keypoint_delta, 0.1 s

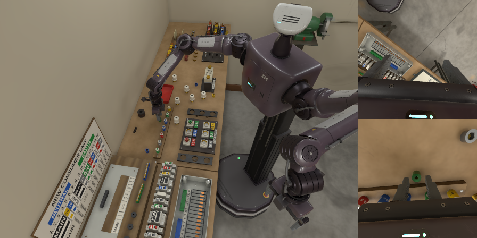R -191 1207 1019, 1 100 0, 18 0 98, 34. L 282 779 261, 0 100 0, 43 0 -90, 110. Base. Camera 1249, -4 77 63, 100 5 0

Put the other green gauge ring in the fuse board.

R501503500499499500499499500 L501500500499500500499500500 B500500500
